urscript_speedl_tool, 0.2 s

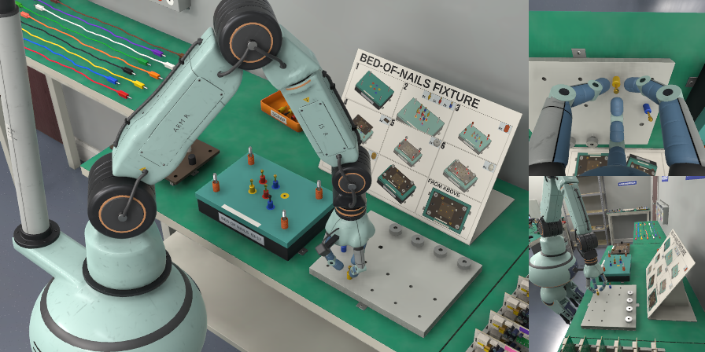R 109 1225 1178, 0 100 1, -34 -1 94, 22, tips 0 -19 146, 17 10 146, -16 10 146. Base. Camera 2081, -3 64 77, 100 5 0

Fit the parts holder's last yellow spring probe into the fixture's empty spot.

speedl(in_tool([0.005, 0.001, 0.065, 0.03, 0.04, 0.00]), a=5)
rq_move(215)
set_thumb([0.000, 0.000, 0.000])
set_index([0.000, 0.000, 0.000])
set_middle([0.000, 0.000, 0.000])
set_base([0.000, 0.000, 0.00])
